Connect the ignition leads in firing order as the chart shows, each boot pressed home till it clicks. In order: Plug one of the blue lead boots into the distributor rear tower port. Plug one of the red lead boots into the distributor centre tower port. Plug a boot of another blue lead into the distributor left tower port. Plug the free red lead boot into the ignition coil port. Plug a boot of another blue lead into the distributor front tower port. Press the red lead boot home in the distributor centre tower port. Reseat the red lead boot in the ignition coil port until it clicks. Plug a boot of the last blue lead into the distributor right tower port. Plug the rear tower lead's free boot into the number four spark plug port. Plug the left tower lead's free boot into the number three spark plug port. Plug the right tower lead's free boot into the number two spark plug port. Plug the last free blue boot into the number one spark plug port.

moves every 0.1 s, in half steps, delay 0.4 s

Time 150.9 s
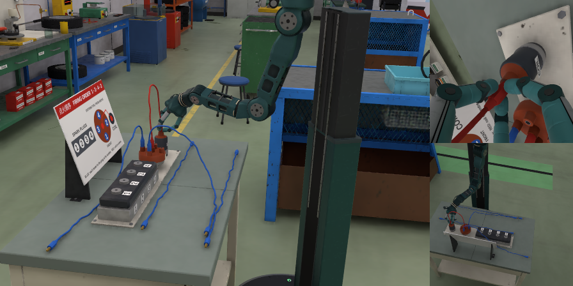C519 R449665765445583510543538418012t500486651i511507651m487508651e548626716

R500500500t500499500i501500500m499500500
Rt500499500i501501500m499500500
Rt500498500i501501500m499500500
Ri502501500m499501500
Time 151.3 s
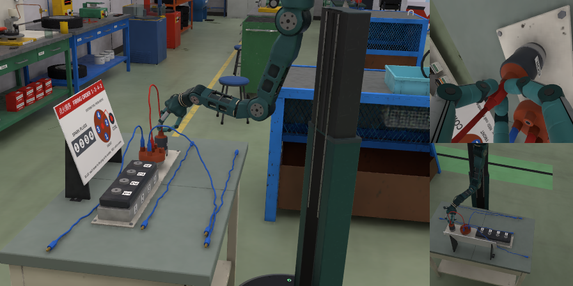C519 R449665765445583510543538418012t500486651i511507651m486508652e548626716

R500498500t500498500m499501499
R500494500t500499500
hold
R502498499t500501500
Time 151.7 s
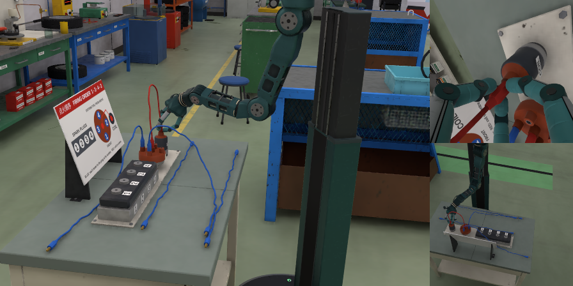C519 R449664765445583510542538418018t500483651i514508651m484509652e548626716

R502500499
Rt500499500i501501500
Rt500498501i502501501m499500501
Rt500497501i503501501
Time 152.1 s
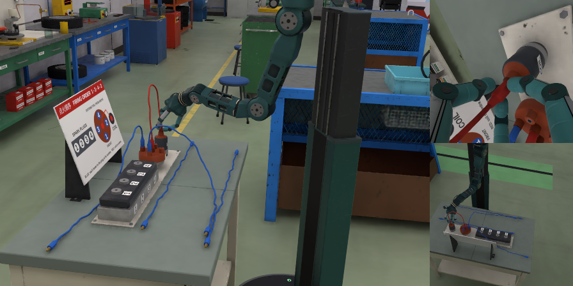C519 R449663765445583510542538418019t500483651i515509651m483510652e548626716

Rt500503501i497498501m503498501
R500500500
R500500500499498498500t500504500m505497500
Rt500502499i496498498m504498498
Rt500507496i489494494m511494494
Rt500512493i483490489m517490489
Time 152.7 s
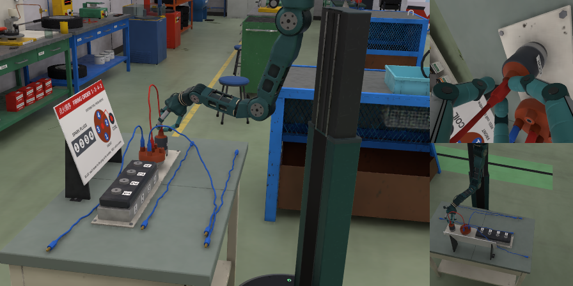C519 R449663765445583510542538418020t500483652i516509653m484509653e548626716

Rt500512494i483490489
Rt500513493i480489487m519489488
Rt500514492i478487485m521488486
hold
